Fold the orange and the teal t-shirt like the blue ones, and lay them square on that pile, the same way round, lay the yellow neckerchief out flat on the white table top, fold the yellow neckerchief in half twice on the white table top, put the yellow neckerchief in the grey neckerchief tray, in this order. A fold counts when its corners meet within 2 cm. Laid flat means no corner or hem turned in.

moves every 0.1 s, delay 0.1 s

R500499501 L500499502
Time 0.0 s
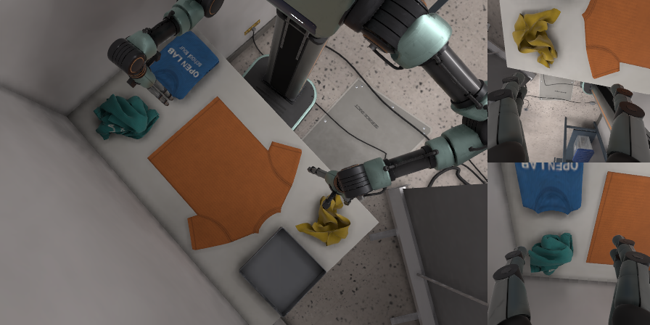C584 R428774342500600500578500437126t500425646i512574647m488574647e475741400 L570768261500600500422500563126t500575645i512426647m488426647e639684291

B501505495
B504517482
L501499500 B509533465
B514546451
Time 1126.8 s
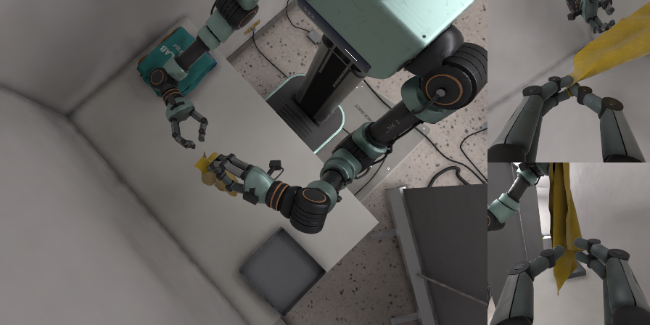C584 R469751292547476415413500451018t500483643i512517645m488518645e502735385 L487696268417538541505578438000t500509644i512499645m488497643e581731278

R509498484500502500500
R510497484
R509497484
R510497484
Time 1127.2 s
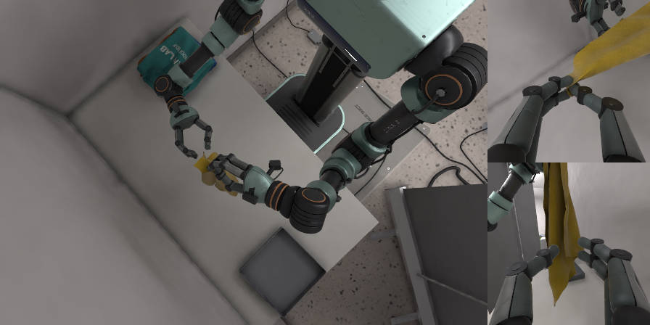C584 R471750286545476414412500453027t500477645i512522647m488521646e505736381 L487696268417538541505578438000t500509644i512499645m488497643e581731278

R509498487
R508498490
R506499494
R504500496
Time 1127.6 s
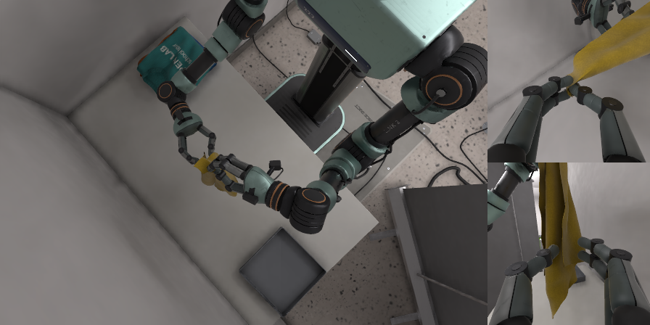C584 R474749281545476414412500453027t500477645i512522647m488521646e507736378 L487696268417538541505578438000t500509644i512499645m488497643e581731278

R503500498
hold
hold
R503501500
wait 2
Rt500505500i500495500m500496500
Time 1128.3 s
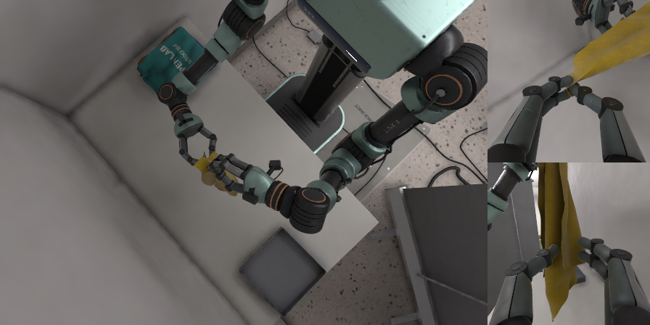C584 R474748280545476414412500453027t500477645i512522647m488521646e507736377 L487696268417538541505578438000t500509644i512499645m488497643e581731278

R503500500
R504500500t500505500i500495500m500496500
R505500500t500505500i500495500m500495500
Rt500505500i500495500
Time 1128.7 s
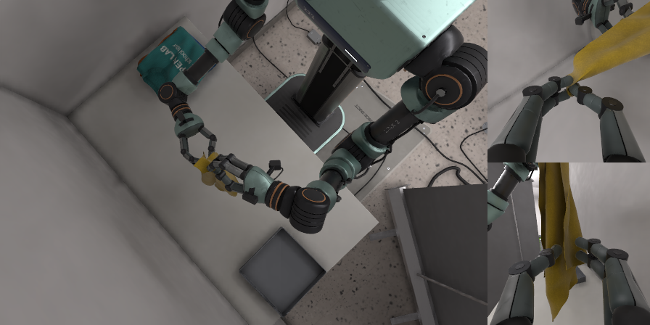C584 R475748280545476414412500453019t500482645i512517647m488518646e508736377 L487696268417538541505578438000t500509644i512499645m488497643e581731278

R504500499t500505500i500495500m500496500
Rt500505500i500495500m500495500
Rt500505500i500495500
R502501500t500505500i500495500m500495500
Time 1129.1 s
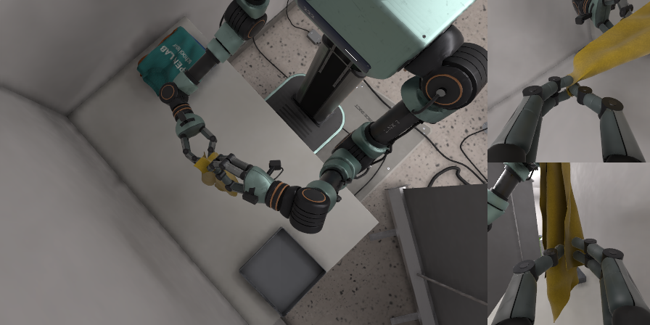C584 R476748280545476414412500453008t500488645i512512647m488513646e508736377 L487696268417538541505578438000t500509644i512499645m488497643e581731278

Rt500505500i500495500m500495500
Rt500505500i500495500m500495500
Rt500505500i500494500m500495500
Rt500506500i500494500m500495500
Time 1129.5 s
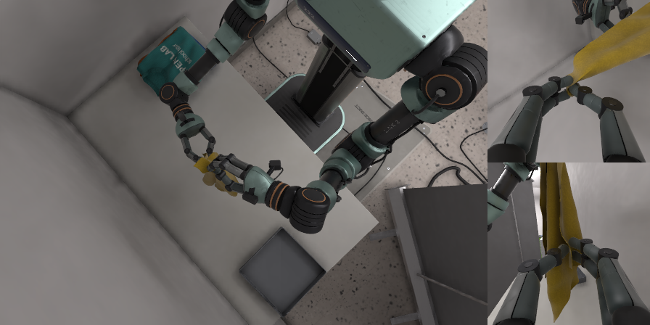C584 R476748280545476414412500453000t500492646i512508647m488509647e508736377 L487696268417538541505578438000t500509644i512499645m488497643e581731278

Rt500502499i500493499m500494499
Ri500493498m500492499
Rt500509496i500491496m500493497
Rt500521490i500484492m500486493
Rt500531482i500477487m500479488
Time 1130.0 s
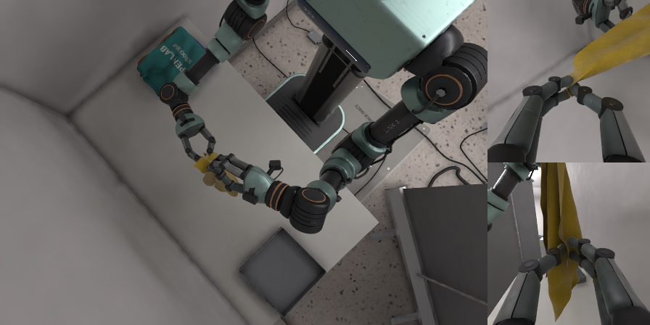C584 R476748280545476414412500453000t500490647i512505648m488506648e508736377 L487696268417538541505578438000t500509644i512499645m488497643e581731278

Rt500533479i500474485m500476486
Rt500529481
hold
hold
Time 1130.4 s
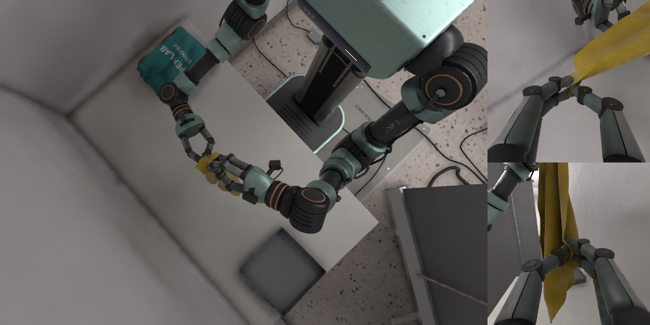C584 R476748280545476414412500453000t500497645i512504647m488504646e508736377 L487696269417538541505578438000t500509644i512499645m488497643e581731278

hold
hold
hold
hold
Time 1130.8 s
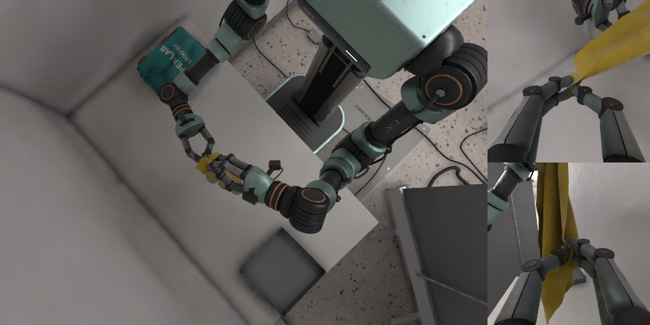C584 R476748280545476414412500453000t500497645i512504647m488504646e508736377 L486696268417538541505578438000t500509644i512499645m488497643e581731278

hold
hold
hold
hold
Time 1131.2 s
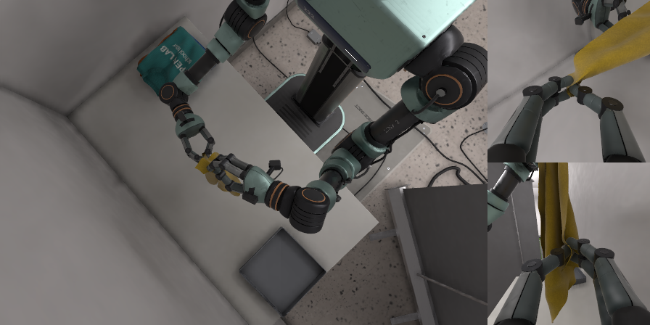C584 R476748280545476414412500453000t500497645i512504647m488504646e508736377 L487696269417538541505578438000t500509644i512499645m488497643e581731278

hold
hold
hold
hold
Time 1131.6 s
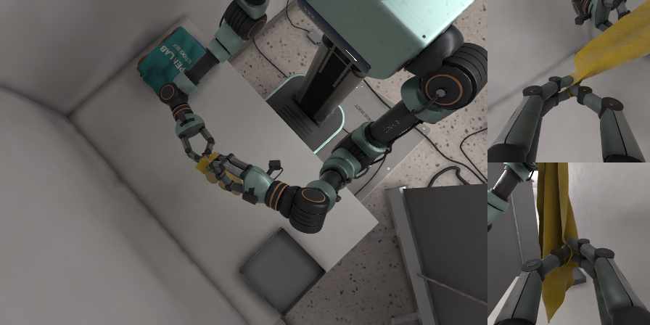C584 R476748280545476414412500453000t500497645i512504647m488504646e508736377 L486696268417538541505578438000t500509644i512499645m488497643e581731278

hold
hold
R502501502 L504501497500500500500
R501500503 L504501497501500499500
